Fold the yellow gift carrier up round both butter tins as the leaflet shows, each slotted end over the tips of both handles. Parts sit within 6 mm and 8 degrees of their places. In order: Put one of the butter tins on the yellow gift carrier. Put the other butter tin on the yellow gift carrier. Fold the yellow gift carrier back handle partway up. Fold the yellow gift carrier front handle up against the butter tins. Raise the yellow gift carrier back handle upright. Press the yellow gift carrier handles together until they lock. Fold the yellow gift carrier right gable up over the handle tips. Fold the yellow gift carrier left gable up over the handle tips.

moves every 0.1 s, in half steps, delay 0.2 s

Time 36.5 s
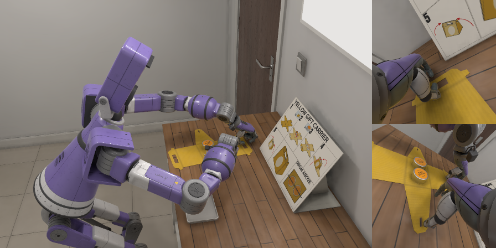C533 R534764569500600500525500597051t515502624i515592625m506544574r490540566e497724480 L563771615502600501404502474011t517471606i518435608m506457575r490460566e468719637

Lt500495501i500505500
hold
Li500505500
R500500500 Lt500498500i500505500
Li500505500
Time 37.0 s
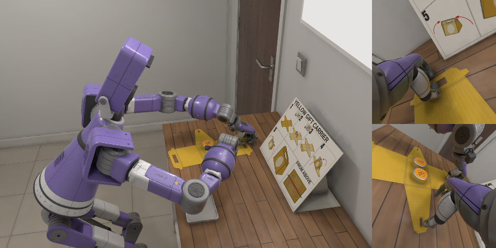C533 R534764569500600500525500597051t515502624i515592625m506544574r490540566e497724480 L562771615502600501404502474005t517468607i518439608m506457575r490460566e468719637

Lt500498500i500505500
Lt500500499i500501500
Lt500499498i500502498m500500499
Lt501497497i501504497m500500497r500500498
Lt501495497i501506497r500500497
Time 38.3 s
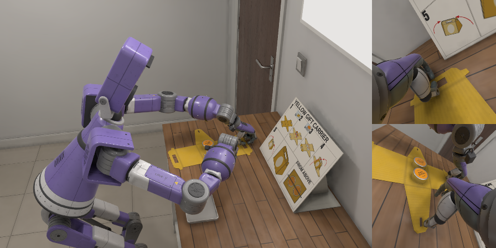C533 R534764569500600500525500597051t515502624i515592625m506544574r490540566e497724480 L563771615502600501404502474002t517466606i518443608m506456567r490459559e468719637

L511490502m500500497r500499498
L521492503
L530496504500500498500
R500502500 L525498503t501494497m500499499r500499499
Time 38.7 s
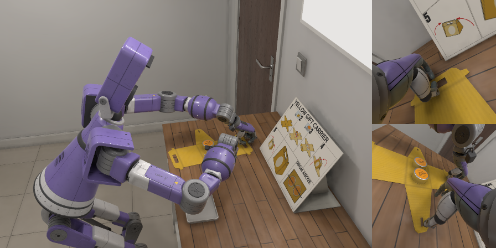C533 R534764569500600500525500597051t515502624i515592625m506544574r490540566e497724480 L564770615504600501404504474002t517466607i518443608m506456564r490458556e469719636

R500506500
R500510500
R500514500
R500514502
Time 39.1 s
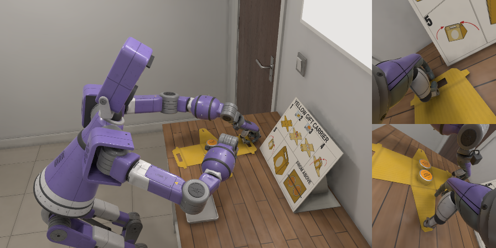C533 R534765569500600500525500597051t515502624i515592625m506544574r490540566e496725480 L568769616504600501404504474002t517466607i518443608m506455563r490457555e471718633

R500514500
R500512500
L500502500
Rt500501500
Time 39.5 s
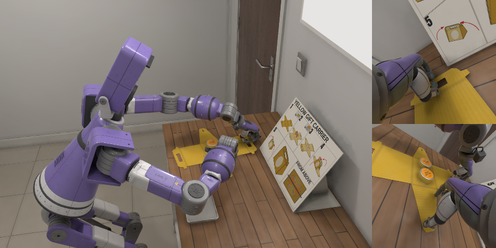C533 R534766569500600500525500597051t515501624i515591625m506544574r490540566e496726480 L568769616504600501404505474002t517466607i518443608m506455563r490457555e470718633

hold
hold
Rt500502500
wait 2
Ri500502501 L500496500502502498500
Rt500503501 L498492500503502493500
L496482499505502485500
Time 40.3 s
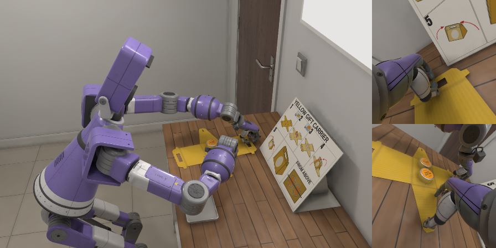C533 R534766569500600501525499597051t515501624i515591626m506544574r490540566e496726480 L568769616506600502403506474002t517466607i518443608m506455563r490457555e470718633

L494472499507500476500
Rt500505501i500501500 L489462498508500470500e472500547
Rt500511500i500494500m500500498r500500498 L487458497509500465500e469502546
Rt500519500i500486500m500500497r500500497 L483456496510500463500e466508542
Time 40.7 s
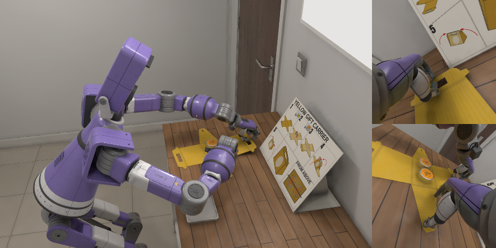C533 R534766569500600501525499597051t515501625i515591626m506544574r490540566e496726480 L567762616523597506406524475002t518466607i518443608m506455563r490457555e466719641

Rt501524499i501480500m500500497 L480458494510500461500e467516536
Rt501519499i501483499m500500497r500500497 L478460493510500461500
R500514498498500500500t501506500i501493500m500500497r500500497 L476462493510500463500
Rt500495500i500500499m500500497 L474464492510500463500
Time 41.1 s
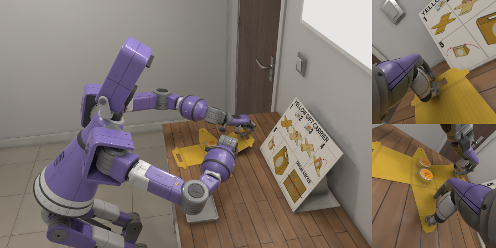C533 R534766569500600501525499597028t515519625i515580626m506544571r490540562e496726480 L564754615546588512415548478002t518466607i518443608m506455563r490457555e459722648

Rt500491501i500505500m501500497r500501497 L469464491510500461500
Rt500489501i500507500m501500497 L467468491510500461500
Rt500487500i500508500r500501499 L465470491510500461500e472524514
Rt500487500i500508500m499500500r500501501 L463474490512500462500e476522512
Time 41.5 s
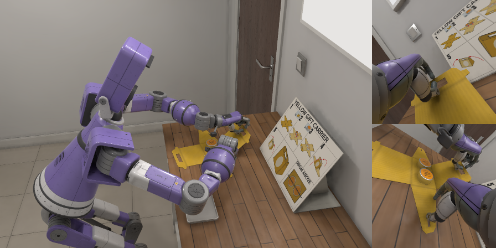C533 R534766569500600500525499597029t516518625i515581626m507544567r490541559e496726480 L558746613568571518431570482002t518467607i518443608m506455563r490457555e453728652

Rt500487500m500500502r500500502 L465476489511500465500t500495497i501505497
Ri500505500m500500504r500500503 L478486493507500476500t500498499i500502499
Ri500505500r500499503 L491496498t500501500i500499500
Rt500495500m500500503r500499503 L498500500501500496500i500498500
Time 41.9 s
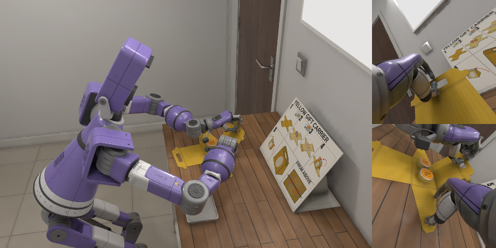C533 R534766569500600501525499597041t516508625i516585626m507544569r490541561e496726480 L552740611583551522451586487003t518467607i518443608m506455563r490457555e449732654

Rm500500502 L500500502500500500500t500503500i500497500
Ri499505500m500500502r500500502 L502504510498502511500t500506500i499492500m500501504r500502504
L506506519497504523500t499510501i498488500m500502507r500501505
Rm500500501 L508508525495508534500t499513500i498484499m500502507r500501505
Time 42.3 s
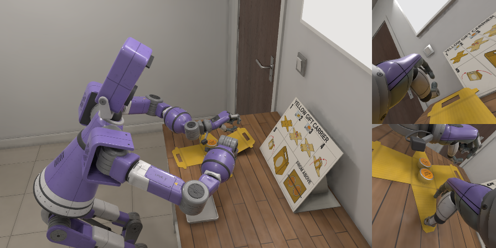C533 R534766569500600501525499597044t516506625i516586626m507544571r490540563e496726480 L552740612582552521449585487008t518470607i518440608m506456564r490458556e448732655

Rm500500501 L508508525494508536500t497511500i498487499m500500506r500501506e495452526
Ri500505499 L506510525494508538500t498506500i499492500m500499505r500501505
Rr500500501 L508510525494508538500t500503500r500501504
L508510527494510538500
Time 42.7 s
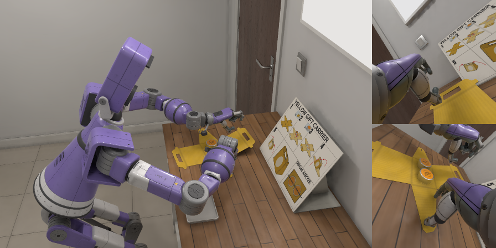C533 R534766569500600501525499597045t516505625i515586626m507544572r490541564e496726480 L552743617568572515429570488029t515483607i516423607m506457572r490459564e447723659

Rm500500501 L508510527492510539500r500500501
Rt499498500 L508510525492508539500
L508510525494508538500
L510510524495508540500
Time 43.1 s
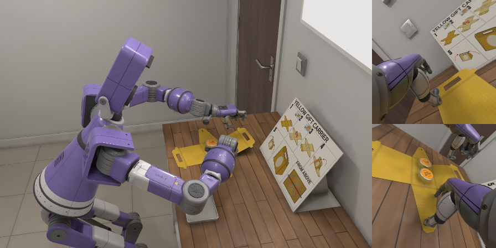C533 R534766569500600500525500597047t515505625i515590625m507544573r490541565e496726480 L553746622547588508413548490030t516484607i516422608m506456574r490460566e448714661

L510512524494508538500e522456489
L513514522494506538500
L519518520494506538500
L525524513495504540500
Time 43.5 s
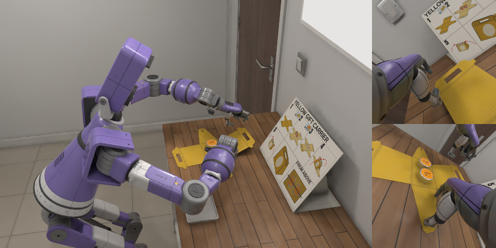C533 R534766569500600500525500597047t515505625i515590625m507544573r490541565e496726480 L554748627522598503403522494030t516484607i516422608m506456574r490460566e453706659

L531526509497502540500
L532526507500500535500
L528522506500500529500
L517514504500500518500
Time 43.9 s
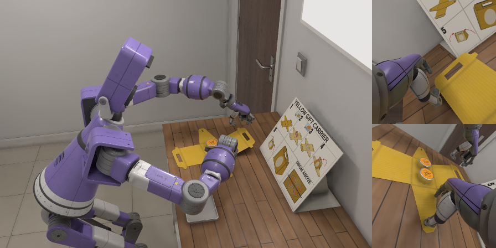C533 R534766569500600500525500597047t515505625i515590625m507544573r490541565e496726480 L559753629494600500400494496030t516484607i516422608m506456574r490460566e465704646

hold
hold
L500500502
hold
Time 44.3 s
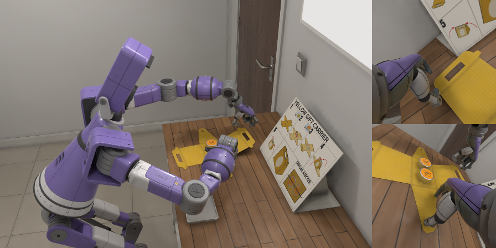C533 R534766569500600500525500597047t515505625i515590625m507544573r490541565e496726480 L560755630486599499401486496030t516484607i516422608m506456574r490460566e469704639

hold
hold
L502516502500498500500
L500530502
L489534498
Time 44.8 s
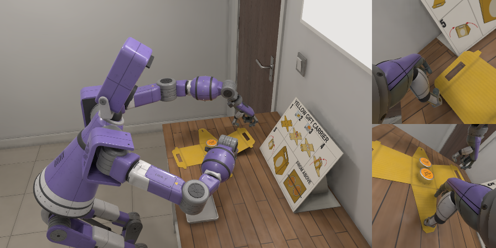C533 R534766569500600500525500597047t515505625i515590625m507544573r490541565e496726480 L561757630486599500401486495030t516484607i516422608m506456574r490460566e469704639

L480526494
L474518494
L474510494
L476488493e481486527
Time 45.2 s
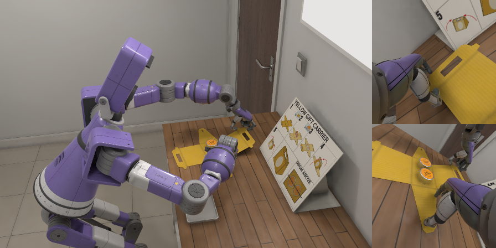C533 R534766569500600500525500597047t515505625i515590625m507544573r490541565e496726480 L556761629487599500401487495030t516484607i516422608m506456574r490460566e466707643

L475464491
L467440491
L457432489500500498500
L446434486499500494500
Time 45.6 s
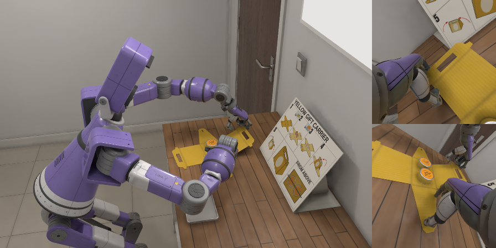C533 R534766569500600500525500597047t515505625i515590625m507544573r490541565e496726480 L550753627487599500401487495030t516484607i516422608m506456574r490460566e462703650

L437440483500500492500
L430450481500500492500e447476547
L426460480500500492500e446478543
L419474477500500492500i500501499e442486542
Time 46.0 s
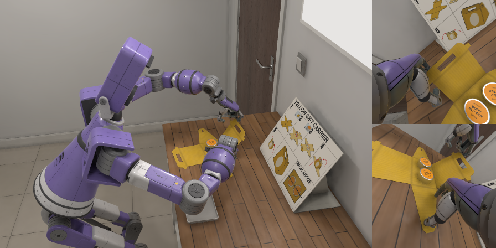C533 R534766569500600500525500597047t515505625i515590625m507544573r490541565e496726480 L539742624493600500400493495031t516484607i516422608m506456574r490460566e452698660

L415484476500500492500
L415498476499500494500
L419508477499500496500
L430516481
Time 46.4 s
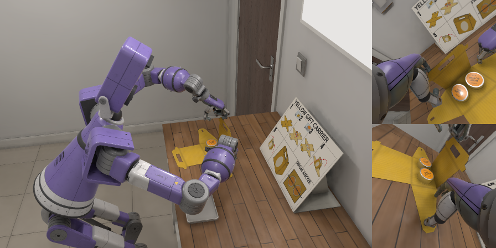C533 R534766569500600500525500597047t515505625i515590625m507544573r490541565e496725480 L519739619500600500400500494030t516484607i516422607m506456574r490460566e440697668

L443520484
L460518488
L472516492
L483510496
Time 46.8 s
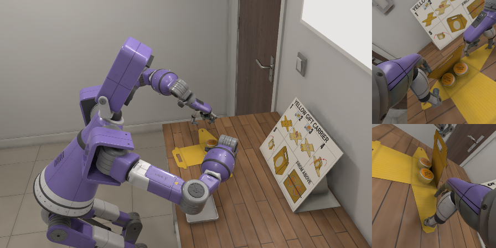C533 R534766569500600500525500597047t515505625i515590625m507544573r490541565e496725480 L509742616501600500400501494030t516484607i516422607m506456574r490460566e433699671

hold
hold
hold
hold
L508480500e505482497
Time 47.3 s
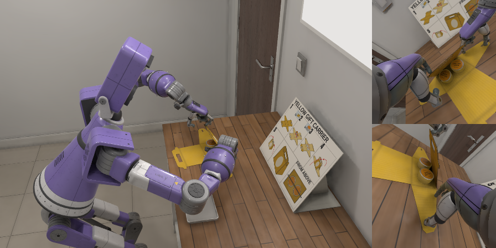C533 R534766569500600500525500597047t515505625i515590625m507544573r490541565e496725480 L507743616500600500400500494030t516484607i516422607m506456574r490460566e432699672

Rt500497500i500502500 L515456501t500498499
Rt500496500i500503500r500500501 L506440501t501492499
R499508496t500495500i500504500m500500501 L494440499t501489499
R499486496t499494499i500504500 L489458498t500493500
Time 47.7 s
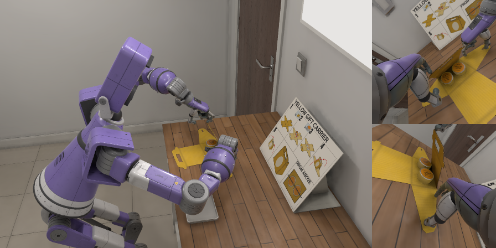C533 R534766569500600500525500597048t516504625i515591625m507544573r490541566e496725480 L508734616500600500400500494026t517480606i516422607m506456574r490460566e433695671

R500466498t499494499 Lt499501500i500504500m500500499r500500499
R502466500t500498500 Lt499505500i500502500m500500501r500500501
Lt501499500i501507501r500500501
Rt500501500 Lt501493500i501510501m500500501
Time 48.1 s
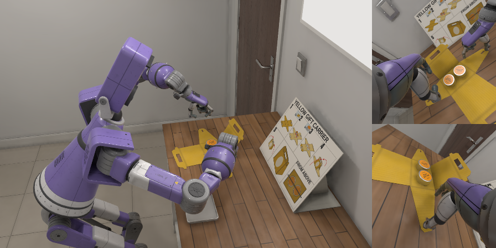C533 R534761569500600500525500597056t515498624i515595625m507544574r490541566e497724480 L507730615500600500400500494022t516478606i516425607m506456574r490460565e433693671

Rt500501500 Lt501497499i501505499m500500499r500500499
Lt500501500i500501500m500500499r500500499
Lt500501500i500502500 B498500500
Lt500499500 B488500500
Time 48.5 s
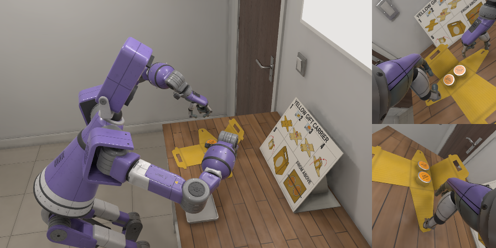C533 R534761569500600500525500597055t515499624i515595625m507544574r490541566e497723480 L507730615500600500400500494016t517475606i517432607m506456574r490460566e433693671

R498498500 Lt500496500m500500501r500500501 B473500501
Lt500497499i500504499m499500500r500501500 B458499501
Lt500501500i500501500r500500501 B447499502
Lt500501500i500501500 B443499502
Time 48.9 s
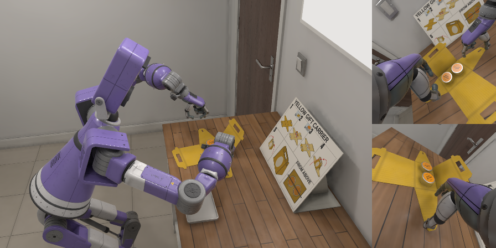C533 R523761566500600500525500597055t515499624i515595625m507544574r490541566e488723478 L495731612500600500400500494011t517472606i518435608m506457574r490460566e424693668

Lt501496499i501504498m500500498r500499498 B446500502
Lt500498500i500499500m501500501r500500499 B457500501
Lt500500501 B472500500
Lt500501501i499498501r500500501
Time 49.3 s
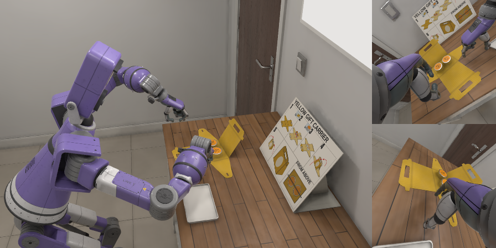C533 R502761561500600500525500597055t515499624i515595625m507544574r490541566e467723472 L474730607501600500400501494009t517470606i518436607m506457573r490459565e402693663

Lr500500501
hold
hold
hold
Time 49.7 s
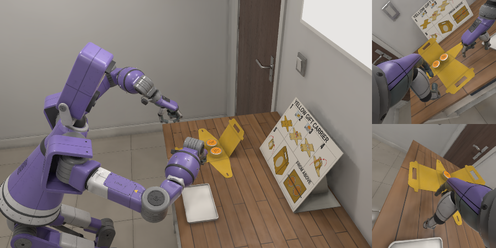C533 R502761560500600500525500597055t515499624i515595625m507544574r490541566e465723471 L474731607500600500400500494011t517471606i517435608m507457575r490460566e399693662

hold
hold
R504500501i500499500 L502504498
R526500506t500502500i500497500 L503520487500496500500
